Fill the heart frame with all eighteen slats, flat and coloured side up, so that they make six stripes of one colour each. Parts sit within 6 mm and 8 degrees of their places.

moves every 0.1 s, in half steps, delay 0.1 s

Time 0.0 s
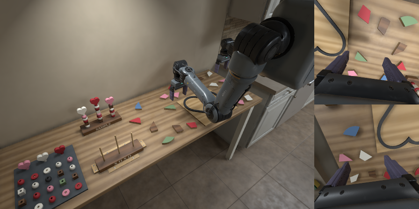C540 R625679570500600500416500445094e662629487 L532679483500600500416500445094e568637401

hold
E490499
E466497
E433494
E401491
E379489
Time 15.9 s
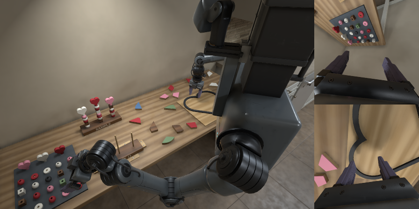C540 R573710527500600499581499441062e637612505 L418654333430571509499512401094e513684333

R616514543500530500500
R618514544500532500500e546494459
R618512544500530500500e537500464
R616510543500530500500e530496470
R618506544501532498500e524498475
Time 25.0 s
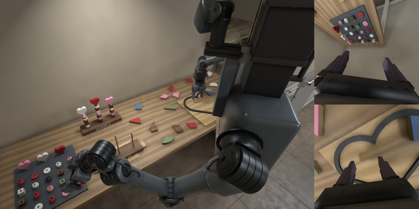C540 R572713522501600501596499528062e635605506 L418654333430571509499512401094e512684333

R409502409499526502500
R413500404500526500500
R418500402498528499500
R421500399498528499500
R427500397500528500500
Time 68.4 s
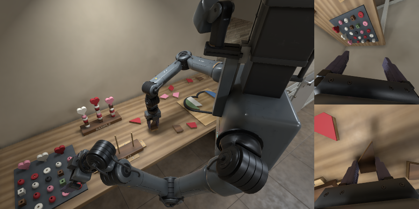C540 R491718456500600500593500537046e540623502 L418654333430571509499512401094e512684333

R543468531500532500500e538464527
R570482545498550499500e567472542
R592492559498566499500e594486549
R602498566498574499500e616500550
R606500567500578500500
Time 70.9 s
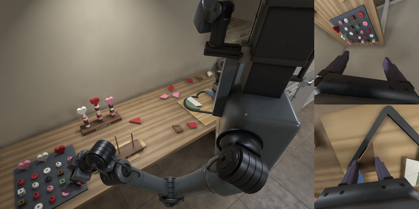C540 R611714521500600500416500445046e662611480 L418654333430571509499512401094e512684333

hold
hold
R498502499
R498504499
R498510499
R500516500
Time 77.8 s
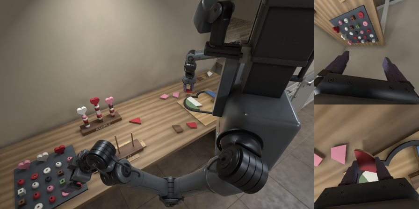C540 R562711542500600501597499526046e623615512 L418654333430571509499512401094e512684333

R560508445498462499500
R538508466500476500500
R520508484500488500500
R507506494
hold
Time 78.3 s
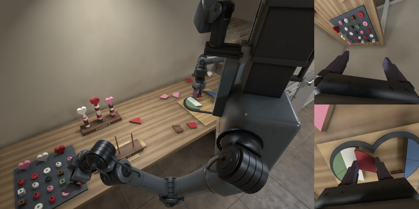C540 R577713530500600501584499555046e638613504 L418654333430571509499512401094e512684333

hold
R500502500
R500504500
R502510501
R502518501
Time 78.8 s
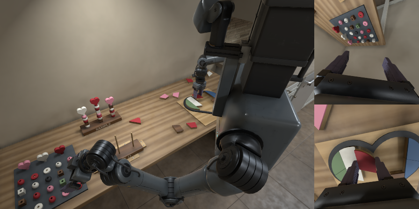C540 R577714530501600500584499555046e638613504 L418654333430571509499512401094e512684333

R500520500
R497516501
R495510502
R495504502
R497502503
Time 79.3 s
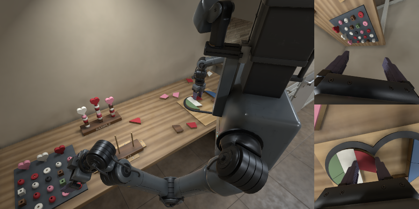C540 R576718530501600500584499555046e636613506 L418654333430571509499512401094e512684333

R497500503
hold
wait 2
R500500500500498500510
R500500500500498500509
hold
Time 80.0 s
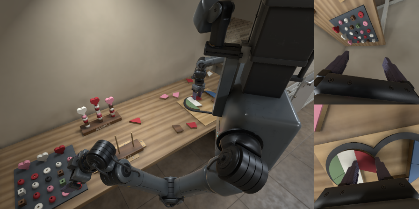C540 R576718530501600500584499555046e635613506 L418654333430571509499512401094e512684333

hold
hold
hold
hold
hold
R500490500500500500507
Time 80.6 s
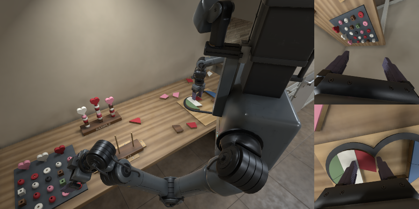C540 R576718530501600500583499555055e635613506 L418654333430571509499512401094e512684333

R498480499
R494478493500502500500
R488482482
R470490459500504500500e491508505
R452498438500506500500e479510513
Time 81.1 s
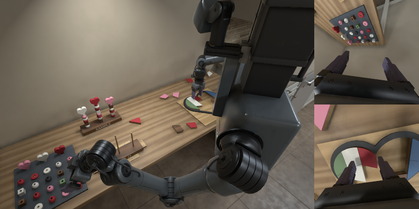C540 R574714528500600500584499555062e636613505 L418654333430571509499512401094e512684333

R438500421500508500500e462506523
R430500409500508500500e446506529
R426500403498508499500e433508534
R426500403497510501500
R428500404500510500500
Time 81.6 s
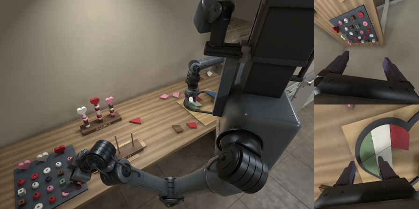C540 R558714506501600500587499548062e624615512 L418654333430571509499512401094e512684333

R428500404500508500500
R426500403500508500500
R426500403498510499500
R425500405497510501500e361506499
R428500404499510502500
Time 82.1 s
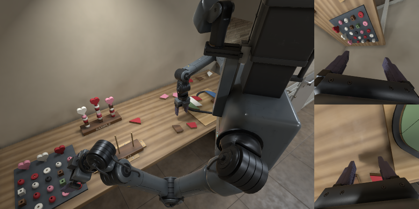C540 R538714479501600501591499541062e592618518 L418654333430571509499512401094e512684333

R428500404500510500500
R427500401498510499500e356496460
R426500403500510500500e361488449
R428500408500508500500e372480439
R441500420500506500500e399482442
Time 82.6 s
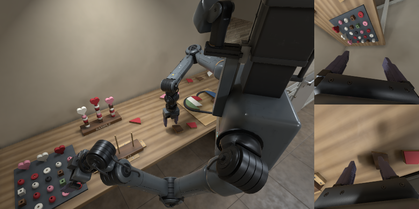C540 R517714452500600500595500532062e552618510 L418654333430571509499512401094e512684333

R452498438499506502500e430492450
R471500461
R488500482500502500500
R496500494
hold
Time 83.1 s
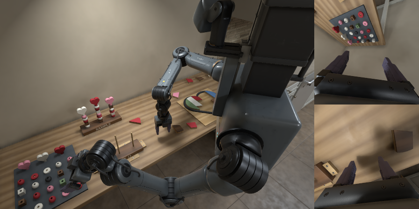C540 R507714438500600501596500527062e535616498 L418654333430571509499512401094e513684333

hold
hold
B498497502
B491489507
B483478515
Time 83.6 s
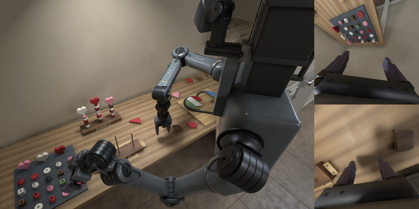C540 R506714437500600500596500528062e535616498 L419653333430571509500512401094e513684333

B475467522
B469459527
B465455530
B465454530
B467457528
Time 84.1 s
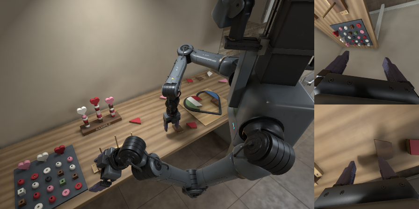C540 R522714446500600501593500537062e543616507 L445654333430571502509512401094e535684341

B472463525
B479472519
B487482512
hold
hold
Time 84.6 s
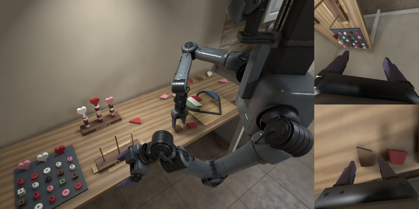C540 R533714454500600501590500544062e550616518 L464654336430571497516512402094e556684351

hold
hold
hold
hold
hold
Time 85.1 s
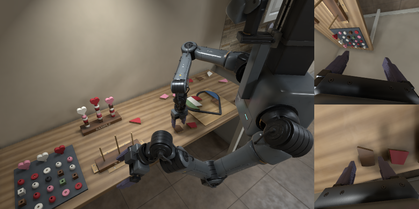C540 R532714453500600500590500543062e549616518 L463654336430571497516512402094e556684351

hold
R500502500
R502512501
R504522501
R502534501
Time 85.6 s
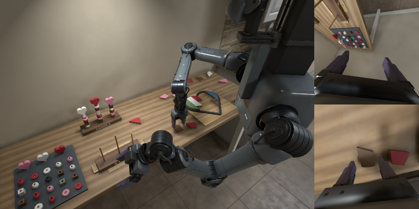C540 R532716453500600500590500544062e549617518 L463654336430571497516512402094e556684351

R500540500500500500476
R500528500
R500510500
hold
R500500500
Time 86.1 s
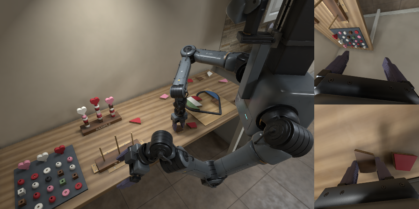C540 R532722453500600500590500544047e549621517 L463654336430571497516512402094e556684351

hold
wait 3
R500484500
R501468503500502500500
R503458509500508500500
R509458520500516500500
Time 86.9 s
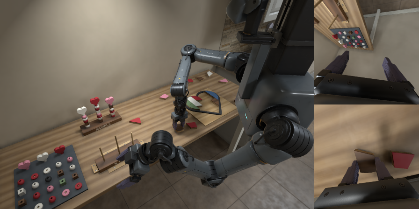C540 R532720453500600500590500543046e550619518 L463654335430571497516512402094e556684351

R518468545500536500500
R528480571500558500500e562488562
R538492592500574500500e583492571
R545498603501584498500e604496579
R550500606501590498500e617500574
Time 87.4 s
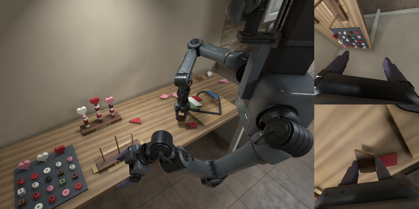C540 R538711469500600500600500501046e564615531 L463654336430571497516512402094e556684351

R553500606500590500500e625502560
R555502603500590500500e632502550
R559502600500590500500e632500536
R562500600500590500500
R565500595500588500500
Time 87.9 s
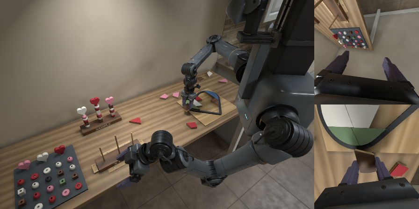C540 R553711498500600500565500424046e599615547 L463654336430571497516512402094e556684351

R570500594501590498500
R573500590501590498500
R576500588500590500500
R580500586500588500500
R582502582500588500500e601482466
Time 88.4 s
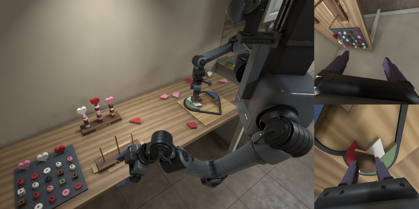C540 R572711524500600499484500401046e637616546 L463654336430571497516512402094e556684351

R580502578500586500500e582470465 Le500500500
R571502567501574498500e566476469
R556506553503558499500e548492474
R534510532500536500500
R516508515500518500500
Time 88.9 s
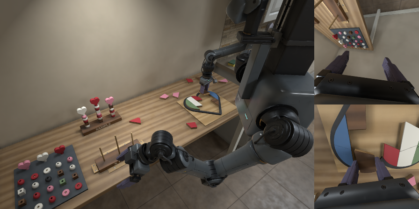C540 R593712544500600500421500438046e658611538 L463654336430571497516512402094e556684352

R505504508
hold
hold
hold
R499502497
R499504497
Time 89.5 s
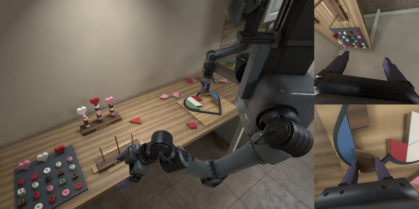C540 R595713546500600500417500445046e660611537 L463654336430571497516512402094e556684351

R501510498
R500518500
R500520500
R500518500
R501512503
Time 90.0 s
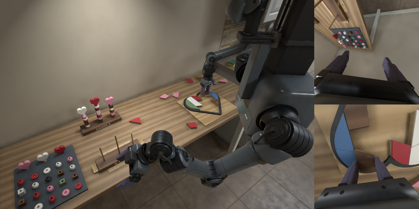C540 R595717545500600500417500445046e658612538 L463654336430571497516512402094e556684351

R501504506
hold
hold
R500500500
hold
R500500500500500500510
R500500500500500500509
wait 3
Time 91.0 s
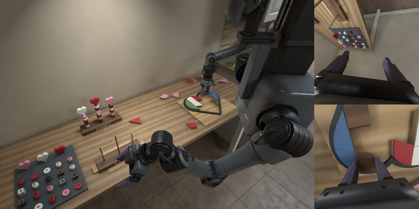C540 R595718546500600500417500445046e658612538 L463654336430571497516512402094e556684351

hold
hold
hold
R500490500500500500507
R501480503
R501478510
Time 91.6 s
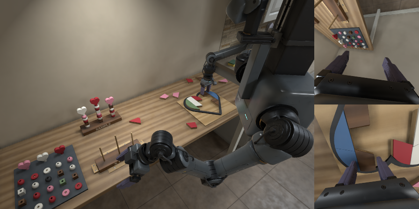C540 R595717546500600500417500445055e658612538 L463654336430571497516512402094e556684351

R500482522
R502488552e502504501
R504496579e488504507
R504500603e476500515
R505500618500498500500e464506519
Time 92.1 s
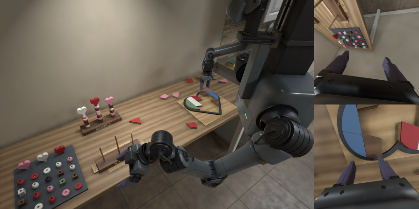C540 R596714560500600499417500445062e658611538 L463654335430571497516512402094e556684351

R506500623
R506500623
R506500623
R506504619501498498500
R504510603
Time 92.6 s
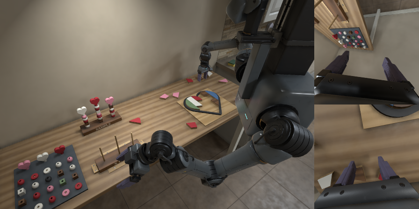C540 R597714594500600499417499444062e643612544 L463654336430571497516512402094e556684351

R504518581
R504518553
R501514527
R501508510502498501500
hold
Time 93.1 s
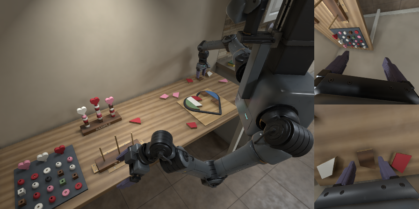C540 R597717610500600499418500443062e625616549 L463654336430571497516512402094e556684351

hold
hold
hold
hold
R501516498
R501530498500502500476
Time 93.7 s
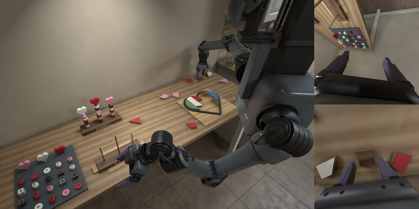C540 R598718610500600500418500443062e625616549 L463654336430571497516512402094e556684351

R499524497
R498510499
hold
hold
hold
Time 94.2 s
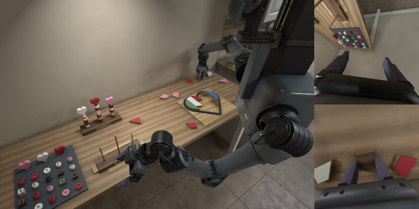C540 R598722610500600499418500443047e623617549 L463654336430571497516512402094e556684351

hold
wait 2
R500484500500500500490
R501468498
R501460491
R500460478
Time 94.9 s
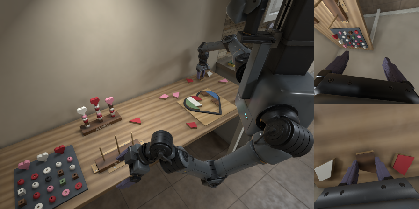C540 R598719609500600500418500443046e625616548 L463654335430571497516512402094e556684351

R502468449e568492487
R504480421
R504494398
R504498383498502499500
R503500378
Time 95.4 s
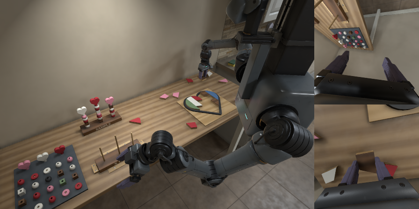C540 R599712593500600500418500443046e645613544 L463654336430571497516512402094e556684351

R506502377e564500468
R507502376499502502500e561500465
R505502375e550502468
R504500376e539498473
R504502381e525498480
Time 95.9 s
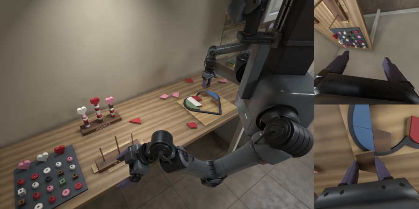C540 R600711559500600501417500445046e662612535 L463654336430571497516512402094e556684351

R504506398e519500486
R504508417497502501500e510502492
R502508449e505500496
R502508475498500499500e500502500
R501506491
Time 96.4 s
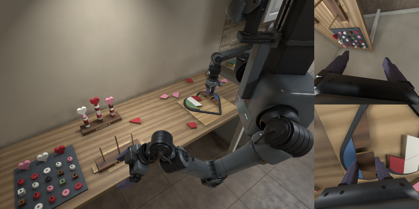C540 R601713534500600500416500446046e667611531 L463654335430571497516512402094e556684351

hold
R499500502
hold
hold
R502502501
R502504501
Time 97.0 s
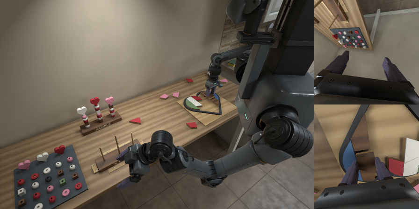C540 R601714533500600499416500445046e667612532 L463654336430571497516512402094e556684351

R502510501
R500518500
R500520500
R500516500
R504510501
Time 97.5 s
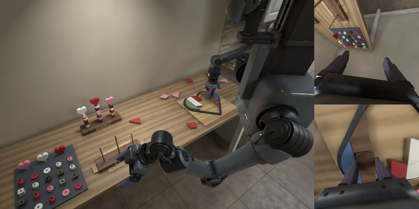C540 R602717533500600499416500445046e666612533 L463654336430571497516512402094e556684351

R506504502
R508502503
R505500503
hold
hold
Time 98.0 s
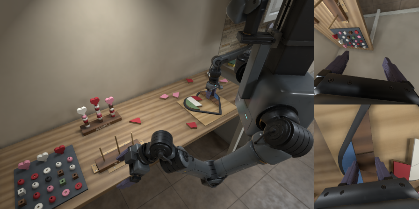C540 R603718534500600499416500445046e666612532 L463654336430571497516512402094e556684351

hold
R501500498500500500510
R500500500500500500509
hold
R500500500
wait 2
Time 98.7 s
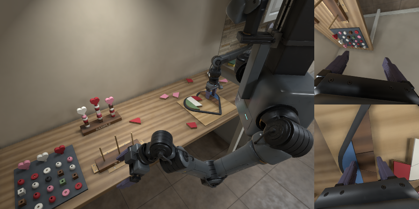C540 R603718534500600499416500445055e667612532 L463654336430571497516512402094e556684351

hold
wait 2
R500490500500500500507
R499480502
R496478509
R491482521500502500500
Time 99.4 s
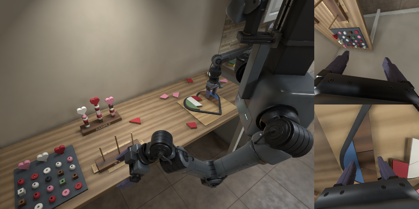C540 R603716534500600499416500445062e667611532 L463654336430571497516512402094e556684351

R481488545500506500500e485508512
R467496569500510500500e471512522
R458500590500514500500e454510534
R455500602500516500500e444508535
R451498609502516501500e437508538
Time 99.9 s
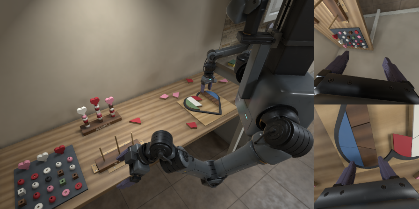C540 R595714552500600499412500453062e661613536 L463654336430571497516512402094e556684351

R452500610502514501500e432508535
R454500608500514500500e424506536
R454500608501516498500e414506533
R452502607503516499500
R454502604502516501500
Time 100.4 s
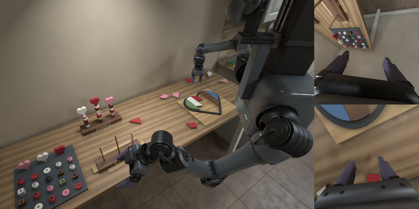C540 R581714582500600499406500467062e640615545 L463654336430571497516512402094e556684351

R460510591500514500500
R469516573501510498500
R482518546503506499500
R493516522
R502510508
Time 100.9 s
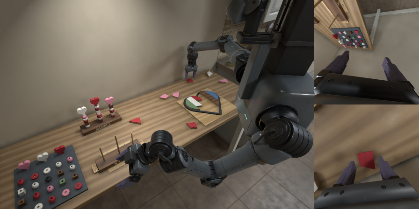C540 R572717601500600499403500476062e616617549 L463654336430571497516512402094e556684351

hold
R500500500
hold
R500502500
R500516500
R501528498500500500476
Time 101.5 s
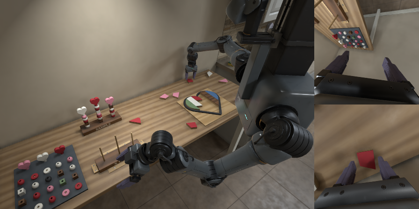C540 R572718601500600500403500476062e615617549 L463654336430571497516512402094e556684351

R501522498
R500510500
hold
hold
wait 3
R498486499
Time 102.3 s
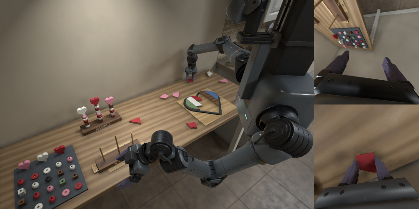C540 R573722601500600500403500476046e613619549 L463654336430571497516512402094e556684351

R499468497
R501458491
R505458477500498500500
R507470445500494500500
R512482415498490499500
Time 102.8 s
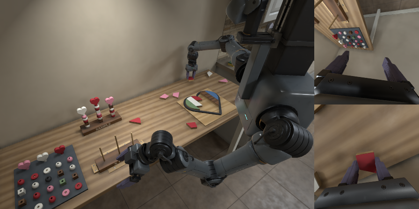C540 R573714599500600500403500476046e620616549 L463654336430571497516512402094e556684352

R514492390498486499500e578498486
R515498374500484500500e577502484
R518500366499484502500e570502484
R519502364497484501500e557500482
R518502366498484499500e547502483
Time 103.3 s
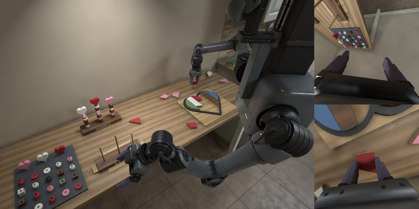C540 R577711568500600501407500463046e641615545 L463654336430571497516512402094e556684351

R515500367497484501500e532500487
R518502366497486501500e518500490
R519502372498486499500e509498497
R514504390498486499500e496500502
R512508412498488499500
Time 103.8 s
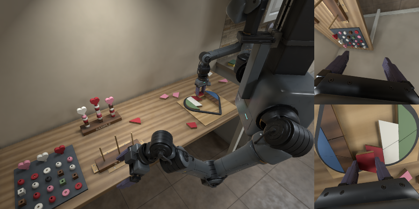C540 R582711532500600500413500450046e649615542 L463654335430571497516512402094e556684351

R507510445
R503508473498498499500
R501504491
hold
hold
